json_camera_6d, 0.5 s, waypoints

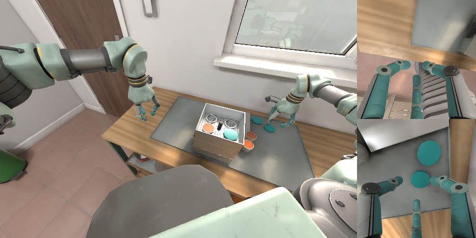R 538 14 671, -1 69 72, 93 -27 27, 66, tips 0 -41 146, 36 21 146, -36 21 146. L -138 -21 520, 0 69 72, 95 -22 21, 31, tips 0 23 146, 21 -12 147, -20 -12 146. Base. Camera 1297, 0 -69 -73
{"right": {"position": [0.538, 0.014, 0.671], "rotation": [-0.380, -0.671, 0.637, 0.925, -0.270, 0.267], "gripper": 0.066, "thumb": [0.000, -0.041, 0.146], "index": [0.036, 0.021, 0.146], "middle": [-0.036, 0.021, 0.146]}, "left": {"position": [-0.138, -0.021, 0.520], "rotation": [-0.305, -0.690, 0.656, 0.952, -0.220, 0.212], "gripper": 0.031, "thumb": [0.000, 0.023, 0.146], "index": [0.021, -0.012, 0.147], "middle": [-0.020, -0.012, 0.146]}, "base": [0.000, 0.000, 0.000]}

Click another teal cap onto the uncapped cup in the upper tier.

{"right": {"position": [0.554, 0.027, 0.691], "rotation": [-0.381, -0.673, 0.634, 0.925, -0.277, 0.262], "gripper": 0.066, "thumb": [0.000, -0.041, 0.146], "index": [0.036, 0.020, 0.146], "middle": [-0.036, 0.021, 0.146]}, "left": {"position": [-0.139, -0.021, 0.520], "rotation": [-0.305, -0.689, 0.657, 0.952, -0.220, 0.212], "gripper": 0.031, "thumb": [0.000, 0.023, 0.146], "index": [0.021, -0.012, 0.146], "middle": [-0.020, -0.011, 0.146]}, "base": [0.000, 0.000, 0.000]}
